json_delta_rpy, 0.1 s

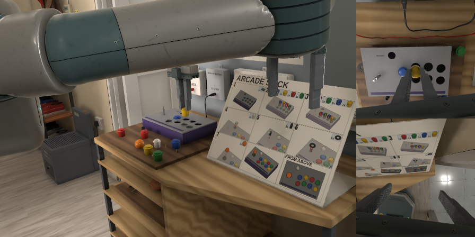R 677 -203 272, 0 0 -100, 0 -100 0, 128. L 663 385 115, -1 0 -100, 34 -94 0, 23. Base. Camera 125 -826 496, 37 88 -31, 91 -41 -8

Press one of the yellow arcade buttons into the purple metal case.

{"left": {"grip": 0.00}}
